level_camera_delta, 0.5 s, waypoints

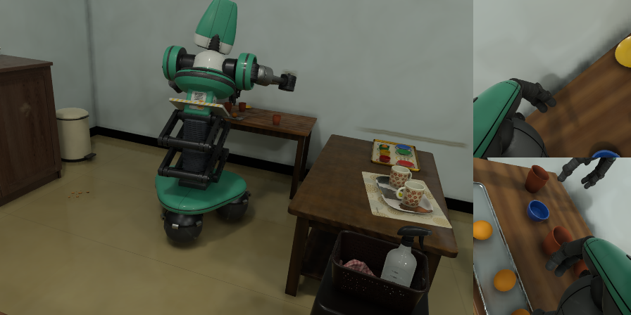R 18 582 2412, 0 100 0, -28 0 96, 52, tips 15 14 124, 24 80 125, 6 80 125, -10 40 66, -22 39 60. L -90 555 2642, -1 100 1, -40 1 -92, 75, tips 15 -2 124, 24 -92 126, 6 -92 125, -10 -41 66, -21 -39 59. Base. Camera 1183, 3 38 93, 100 -8 0

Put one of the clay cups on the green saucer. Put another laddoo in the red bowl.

R501501500500500500501t500500500i500500500m500500500r499500499l500500500 L501501500500500500501t500500500i500500500m500500500r500500499l500500500 B486511537
